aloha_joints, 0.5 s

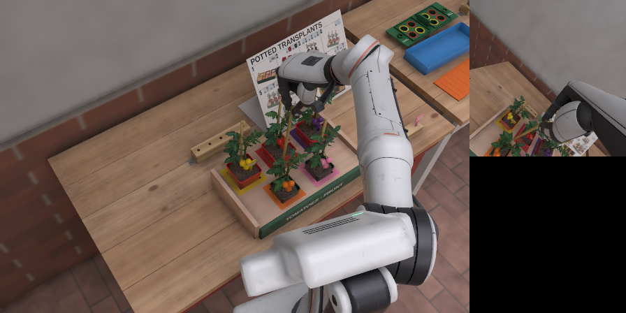R joints 28 -13 117 21 60 -84, 522 -111 1227, 9 -3 -100, 93 37 7, 0, tips 23 54 177, 24 78 179, 9 64 89, -14 61 80, -31 59 72. Torso joints 595. Base. Camera -153 314 2119, 54 -22 -82, -37 -93 0
[0.492, -0.225, 2.036, 0.366, 1.050, -1.473, 0.00, 0.023, 0.054, 0.177, 0.024, 0.078, 0.179, 0.009, 0.064, 0.089, -0.014, 0.061, 0.080, -0.031, 0.059, 0.072, 0.595, 0.000, 0.000, 0.000]

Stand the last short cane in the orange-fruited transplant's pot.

[0.493, -0.166, 2.190, 0.561, 0.855, -1.612, 0.00, 0.026, 0.069, 0.173, 0.026, 0.063, 0.174, 0.009, 0.064, 0.089, -0.015, 0.061, 0.079, -0.031, 0.059, 0.072, 0.595, 0.000, 0.000, 0.000]
